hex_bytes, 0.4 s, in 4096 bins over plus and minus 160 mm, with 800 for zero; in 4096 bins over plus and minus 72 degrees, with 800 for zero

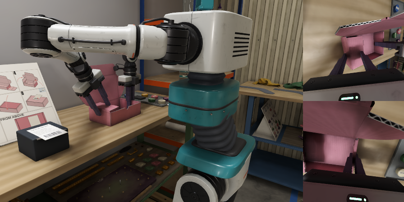R -106 330 1112, 0 100 1, 56 0 83, 9. L -214 290 945, 27 88 40, 49 -48 73, 56. Base. Camera 361, 0 26 97, 100 -1 0

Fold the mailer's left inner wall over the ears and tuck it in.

800800800800800800FFF8167758E3AE08097F79B8800800800
